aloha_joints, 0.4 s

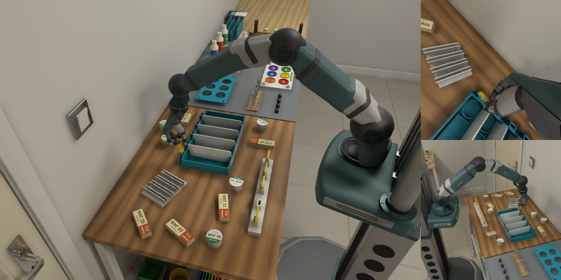R joints -12 47 77 48 -3, 629 134 87, -47 -13 -87, 85 22 -49, 0, tips 17 46 122, 18 60 109, 6 44 74. Torso joints 667. Base. Camera 107 856 866, 37 -66 -65, -87 -49 -1
[-0.209, 0.819, 1.352, 0.834, -0.045, 0.00, 0.017, 0.046, 0.122, 0.018, 0.060, 0.109, 0.006, 0.044, 0.074, 0.667, 0.000, 0.000, 0.000]

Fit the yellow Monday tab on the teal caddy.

[-0.209, 0.844, 1.369, 0.779, -0.047, 0.00, 0.019, 0.056, 0.118, 0.019, 0.057, 0.108, 0.005, 0.044, 0.074, 0.667, 0.000, 0.000, 0.000]
